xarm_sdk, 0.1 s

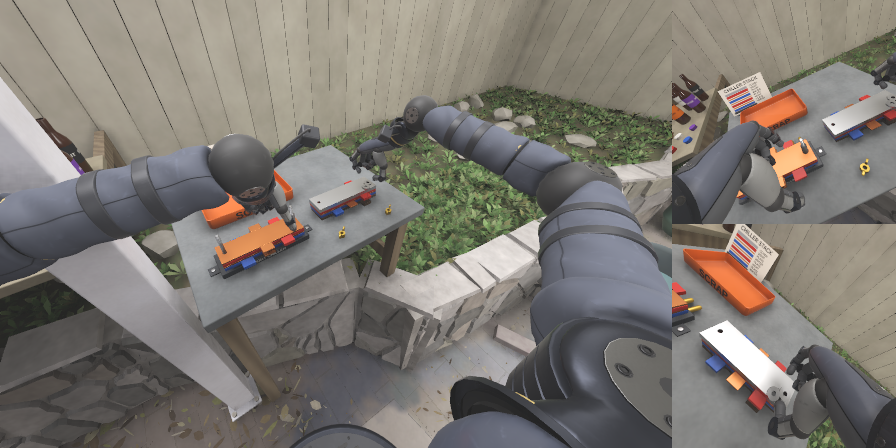R 633 -379 77, -3 7 -100, 93 36 0, 26, tips 16 19 107, 16 76 108, 6 44 74, -10 40 66, -21 39 59. L 524 -103 131, 5 -29 -96, -99 -16 0, 50, tips 15 -2 124, 15 -92 126, 6 -43 74, -10 -40 66, -21 -39 59. Base. Camera 125 -36 465, 66 -32 -69, -43 -90 0
right.set_servo_cartesian([632.7, -378.5, 76.8, -179.8, -4.6, 111.1])
right.set_gripper_position(229)
right.move_thumb(16.4, 19.0, 106.7)
right.move_index(16.0, 76.3, 108.3)
right.move_middle(6.3, 43.5, 74.0)
right.move_ring(-9.6, 40.2, 65.9)
right.move_little(-21.4, 39.0, 59.3)
left.set_servo_cartesian([524.2, -102.8, 130.8, 180.0, -17.0, -80.8])
left.set_gripper_position(443)
left.move_thumb(15.2, -2.5, 124.5)
left.move_index(14.7, -91.7, 125.6)
left.move_middle(6.2, -43.2, 73.8)
left.move_ring(-9.8, -39.8, 66.3)
left.move_little(-21.5, -39.2, 59.4)
base.move(0.0, 0.0, 0.0)

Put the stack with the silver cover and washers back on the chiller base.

right.set_servo_cartesian([633.0, -378.7, 74.6, -179.8, -4.6, 111.1])
right.set_gripper_position(211)
right.move_thumb(16.3, 19.5, 106.2)
right.move_index(15.9, 74.2, 107.1)
right.move_middle(6.3, 43.6, 73.6)
right.move_ring(-9.7, 40.2, 66.0)
right.move_little(-21.2, 39.0, 59.3)
left.set_gripper_position(444)
left.move_thumb(15.2, -2.6, 124.5)
left.move_index(15.2, -91.3, 125.5)
left.move_middle(6.2, -43.2, 73.9)
left.move_ring(-9.8, -39.9, 66.4)
left.move_little(-21.3, -39.2, 59.4)
base.move(-0.1, 0.0, 0.0)
